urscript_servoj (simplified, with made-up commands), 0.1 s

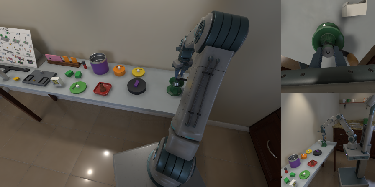R joints 39 32 11 96 -8 52 -29, 520 -268 952, 0 0 -100, 8 -100 0, 28. Torso joints 508. Base. Head -15 51. Camera -2 130 1514, 61 -16 -78, -26 -97 0
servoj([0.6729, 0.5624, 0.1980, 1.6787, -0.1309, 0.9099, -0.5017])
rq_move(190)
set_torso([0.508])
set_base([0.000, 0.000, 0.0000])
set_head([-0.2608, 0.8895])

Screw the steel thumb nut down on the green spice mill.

servoj([0.5877, 0.5566, 0.0797, 1.6748, -0.0424, 0.9167, -0.0826])
rq_move(255)
set_base([0.000, 0.000, 0.0002])
set_head([-0.2598, 0.8870])
